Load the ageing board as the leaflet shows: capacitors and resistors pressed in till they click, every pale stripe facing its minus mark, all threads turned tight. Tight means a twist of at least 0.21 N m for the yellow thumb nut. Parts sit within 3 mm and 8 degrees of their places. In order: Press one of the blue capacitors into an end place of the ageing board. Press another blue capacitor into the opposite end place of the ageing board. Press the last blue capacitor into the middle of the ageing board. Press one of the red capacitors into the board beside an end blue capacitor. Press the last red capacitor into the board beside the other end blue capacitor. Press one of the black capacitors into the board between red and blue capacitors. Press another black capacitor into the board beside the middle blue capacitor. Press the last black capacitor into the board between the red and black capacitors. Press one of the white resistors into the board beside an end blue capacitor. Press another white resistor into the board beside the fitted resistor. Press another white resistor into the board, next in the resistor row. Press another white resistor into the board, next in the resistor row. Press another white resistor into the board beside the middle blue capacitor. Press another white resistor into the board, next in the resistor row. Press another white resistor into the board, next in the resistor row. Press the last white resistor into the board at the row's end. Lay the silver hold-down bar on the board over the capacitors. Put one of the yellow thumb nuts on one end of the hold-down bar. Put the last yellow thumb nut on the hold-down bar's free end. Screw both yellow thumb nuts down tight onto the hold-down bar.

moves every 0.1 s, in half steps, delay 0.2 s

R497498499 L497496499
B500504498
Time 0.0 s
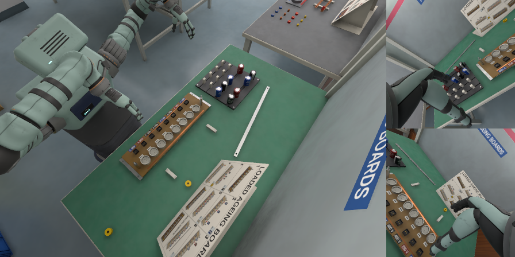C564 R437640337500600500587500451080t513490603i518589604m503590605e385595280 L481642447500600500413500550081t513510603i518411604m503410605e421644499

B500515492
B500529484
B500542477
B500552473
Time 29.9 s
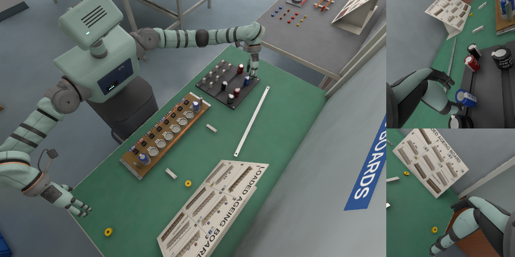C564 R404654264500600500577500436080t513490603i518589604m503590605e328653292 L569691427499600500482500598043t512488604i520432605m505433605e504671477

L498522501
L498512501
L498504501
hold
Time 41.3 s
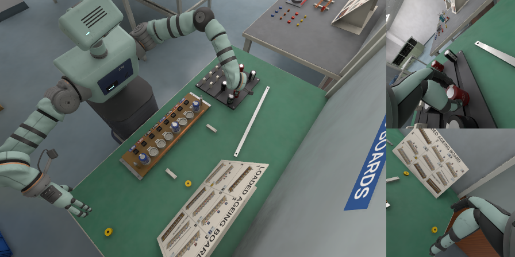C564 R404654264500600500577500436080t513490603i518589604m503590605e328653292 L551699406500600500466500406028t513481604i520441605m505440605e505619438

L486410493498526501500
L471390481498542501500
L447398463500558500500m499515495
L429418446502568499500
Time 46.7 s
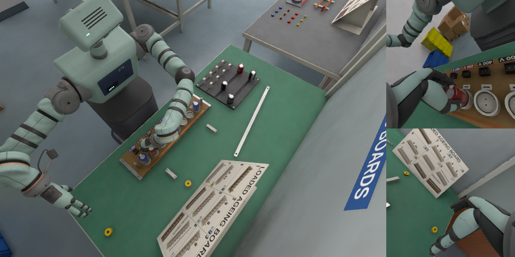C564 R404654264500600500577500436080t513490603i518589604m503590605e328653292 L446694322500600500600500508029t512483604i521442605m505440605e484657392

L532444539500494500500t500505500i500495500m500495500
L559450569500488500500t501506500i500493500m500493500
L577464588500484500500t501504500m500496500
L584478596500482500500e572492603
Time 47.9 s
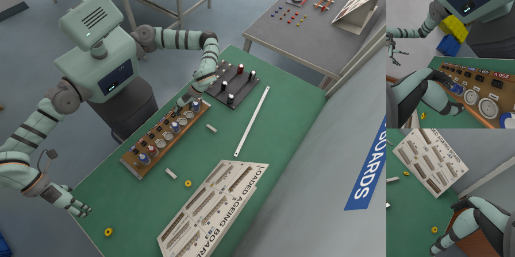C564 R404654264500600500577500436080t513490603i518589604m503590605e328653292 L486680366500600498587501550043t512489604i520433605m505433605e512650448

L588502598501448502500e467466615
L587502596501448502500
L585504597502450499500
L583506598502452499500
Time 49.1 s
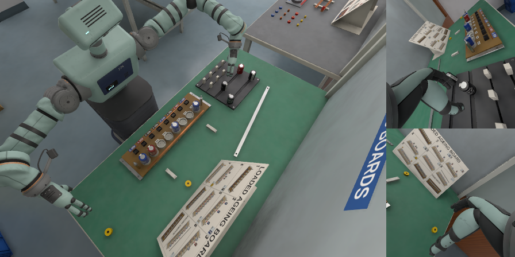C564 R404654264500600500577500436080t513490603i518589604m503590605e328653292 L543684430500600499504501600043t512488604i520433605m505433605e491630499

L556516564502490499500
L541520548502494499500e518538491
L523514528502496499500e513532494
Le509520496
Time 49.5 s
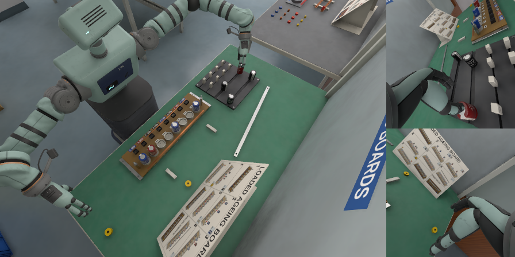C564 R404654264500600500577500436080t513490603i518589604m503590605e328653292 L558687447500600499492501600043t512488604i520433605m505433605e493633498

hold
hold
hold
hold
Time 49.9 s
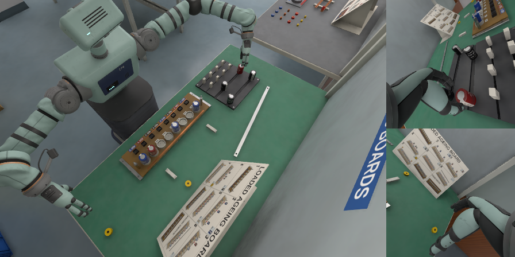C564 R404654264500600500577500436080t513490603i518589604m503590605e328653292 L562689451500600500490500600043t512488604i520433605m505433605e494637498

hold
L496498498
hold
hold
L498514501
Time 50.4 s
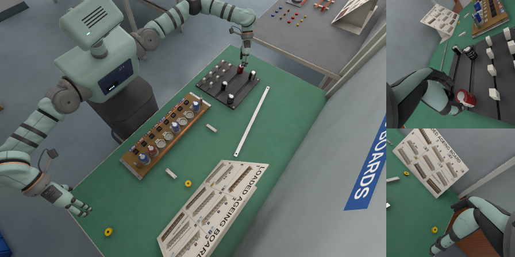C564 R404654264500600500577500436080t513490603i518589604m503590605e328653292 L562689450500600500490500600043t512488604i520433605m505433605e494637498

L500530500
L500536500
L498532501
L497522502
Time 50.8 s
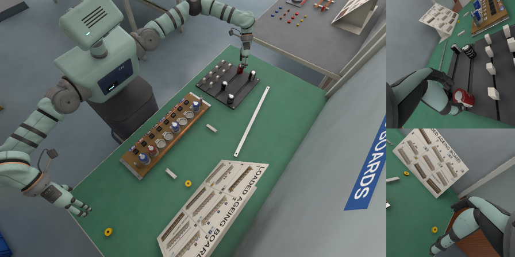C564 R404654264500600500577500436080t513490603i518589604m503590605e328653292 L562693450500600500491500600043t512488604i520433605m505433605e494639498

L496512501
L497504499
L498500501
hold
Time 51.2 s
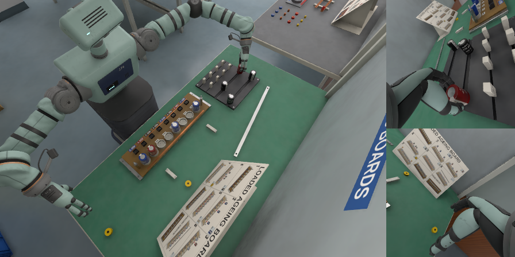C564 R404654264500600500577500436080t513490603i518589604m503590605e328653292 L562698450500600500491500600043t512488604i520433605m505433605e495641498

hold
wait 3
L497494502
hold
hold
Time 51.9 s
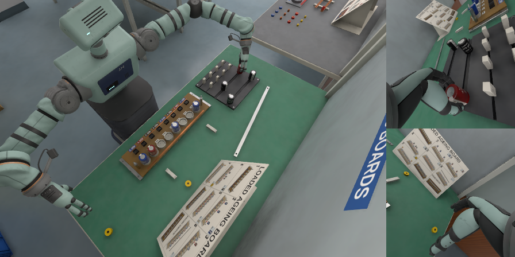C564 R404654264500600500577500436080t513490603i518589604m503590605e328653292 L562699450500600500490500600043t512488604i520433605m505433605e495641498

hold
Lt500495500i500505500m500505500
hold
Lt500495500i500505500m500505500
Lt500496500i500505500m500505500
Lt500496500i500505500m500505500
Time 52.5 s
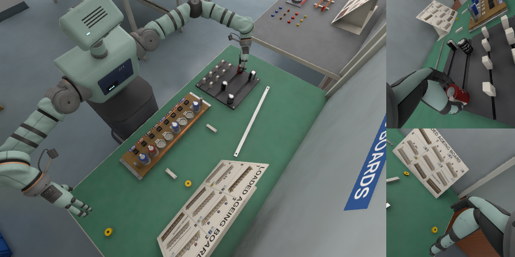C564 R404654264500600500577500436080t513490603i518589604m503590605e328653292 L562699450500600500491500600036t512485604i520436605m505436605e495641498

Lt500501500i501500500m500505500
Lt501490498i500504499m500504499
Lt502477493i499510497m500509496
Lt503468488i498515495m499513494
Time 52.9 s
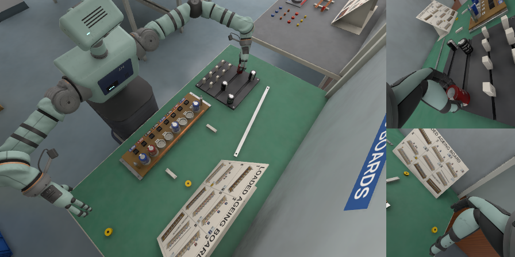C564 R404654264500600500577500436080t513490603i518589604m503590605e328653292 L562698450500600500491500600031t512484604i520440606m505440605e495641498

Lt503470489i498515496
L494484499t503470489i498516495m499515494
L491462494500498500500
L474446474500494500500
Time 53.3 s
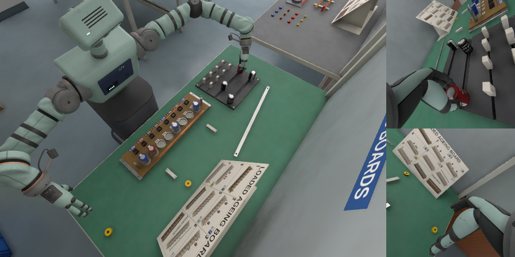C564 R404654264500600500577500436080t513490603i518589604m503590605e328653292 L562699450500600500491500600027t513481604i520441605m505441605e495641498

L447440448500490500500
L426444427500484500500
L414450415500476500500
L410458410498470501500
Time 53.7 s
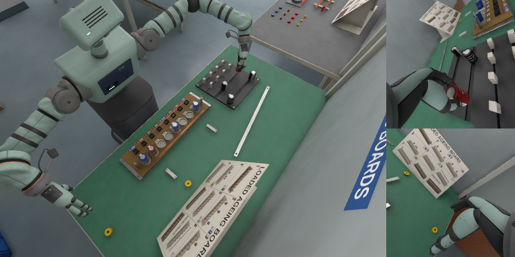C564 R405654264500600500577500436080t513490603i518589604m503590605e328653292 L556689444500600500486500599027t513481604i521441605m504441605e491633500

L409464409498464501500
L410468410498458501500e494482494
L412472412498456501500
L417474416498454501500e555590493
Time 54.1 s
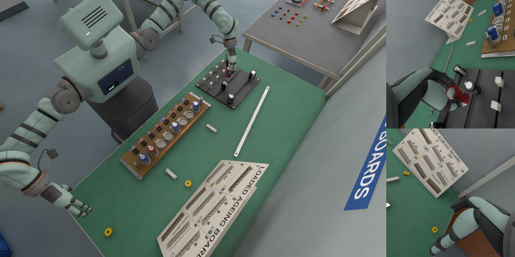C564 R404654264500600500577500436080t513490603i518589604m503590605e328653292 L537680425500600501464499593027t513481604i521441605m504441605e484619500

L425476425497452502500e586644470
L434474428496452501500
L425474418498454501500
L412474409500456500500
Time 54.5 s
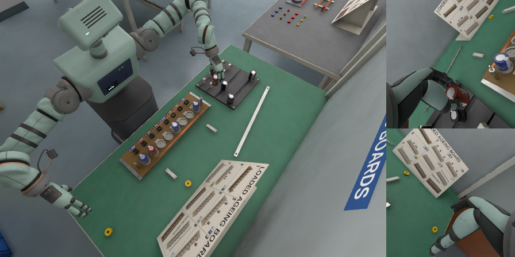C564 R404654264500600500577500436080t513490603i518589604m503590605e328653292 L519675406499600501434499575027t512481604i521441605m504441605e493635498

L407480405501460497500
L408496407501464497500
L421528420500472500500
L439562439498478501500
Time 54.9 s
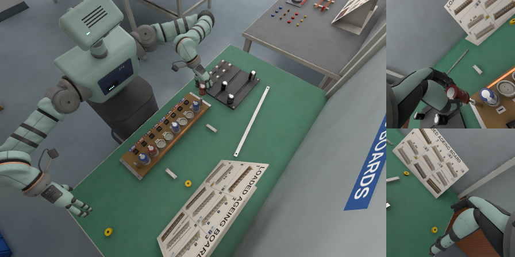C564 R404654264499600500577500436080t513490603i518589604m503590605e328653292 L502671387499600500413499550027t512481604i521441605m504441605e510642467

L463572465498484501500e500536423
L484564487498490501500e502546463
L494540499
L498512504
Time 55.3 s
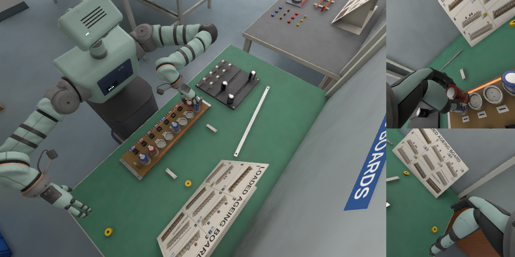C564 R404655264500600500577500436080t513490603i518589604m503590605e328653292 L488683373500600501406500534027t512481604i521441605m504441605e511640441

hold
hold
hold
hold
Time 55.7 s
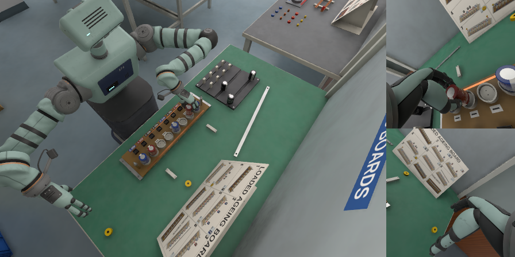C564 R404654264500600500577500436080t513490603i518589604m503590605e328653292 L488688372500600500405500533027t512481604i521441605m504441605e511644439

L502498503
hold
L501498504
hold
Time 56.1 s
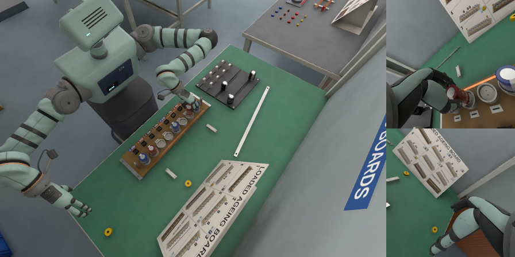C564 R404654264500600500577500436080t513490603i518589604m503590605e328653292 L488688372500600500405499533027t512481604i521441605m504441605e511644440

hold
L500508500497500499500
L499518498
L497518499
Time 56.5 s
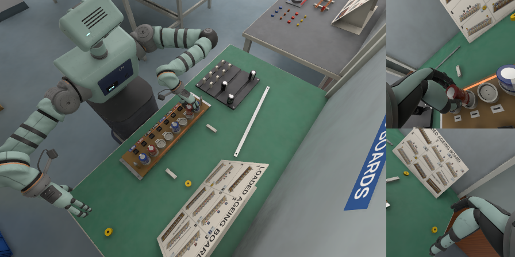C564 R404654264500600500577500436080t513490603i518589604m503590605e328653292 L488689372500600500405500533027t512481604i521441605m504441605e511644440

L498514501
L499514503
L499514503
L499516503
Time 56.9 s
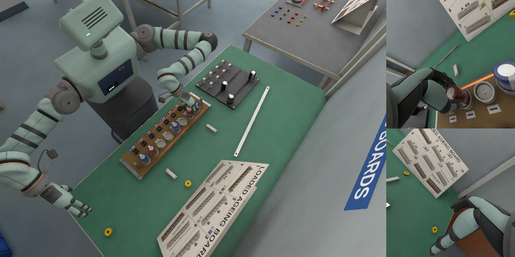C564 R404654264500600500577500436080t513490603i518589604m503590605e328653292 L488693372500600499405500533027t512481604i521441605m504441605e511648439

L499518503
L502516503500498500500
hold
L499510503500500500500
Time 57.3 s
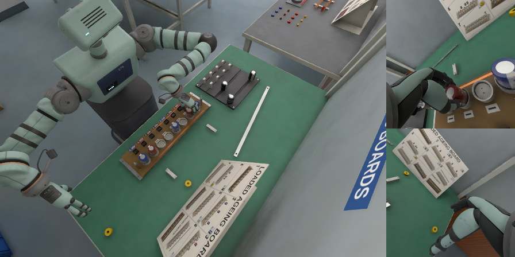C564 R404654264500600500577500436080t513490603i518589604m503590605e328653292 L488695372500600499405501532027t512481604i520442604m504441604e511650439

hold
Lt503476493i498511498m501511497
L501504502t501492498i499504499m500504499
L501500502t500501500i500499500m500499500
L499498503t500501500i500499500
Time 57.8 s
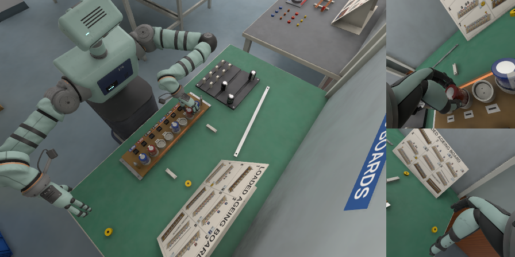C564 R404654264500600500577500436080t513490603i518589604m503590605e328653292 L488695372500600499405501532027t512481604i520441605m505441604e511650439

L499490503t500501500i500498500m500498500
L501468504t500501500i500498500m500498500
L510448508502502499500t500505500i500494500m500494500e500474512
L543444522502506499500t501505500e504492550
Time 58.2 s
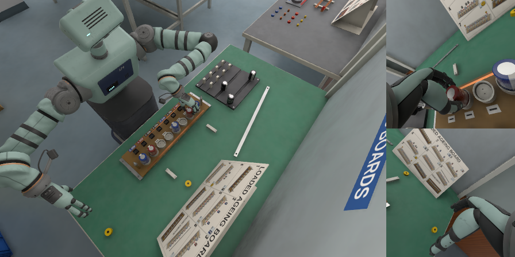C564 R404654264500600500577500436080t513490603i518589604m503590605e328653292 L488693372500600499405500532033t512485604i520440605m504439604e511649439

L582452537500508500500m501496500e506514589
L607472550500514500500t501501501i500498501m501498501
L617488555500520500500
L620498556500522500500t500499500
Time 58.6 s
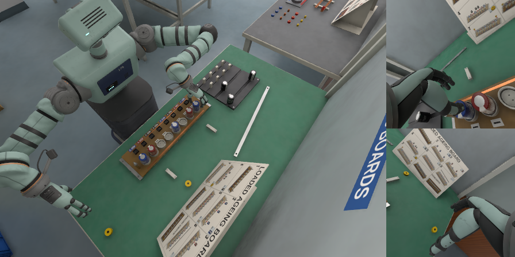C564 R404654264500600500577500436080t513490603i518589604m503590605e328653292 L501683377500600500407500537043t513489604i520434605m505434604e512646450

L617502555499522498500
L613508553501520497500
L605514548501514497500
L579522537499508498500i499499500
